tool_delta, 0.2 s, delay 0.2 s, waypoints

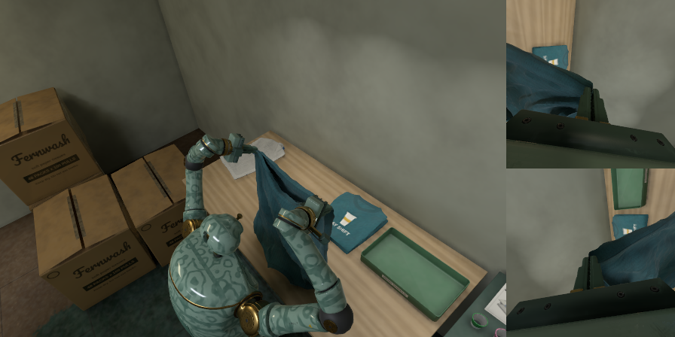R 128 802 649, 61 51 60, -42 86 -30, 2. L -114 806 1002, 78 51 37, 42 -86 29, 3. Base. Camera 1428, -10 67 74, 99 14 0

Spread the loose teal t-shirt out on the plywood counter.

R496455466515500498498 L495546466486501501497 B500500500
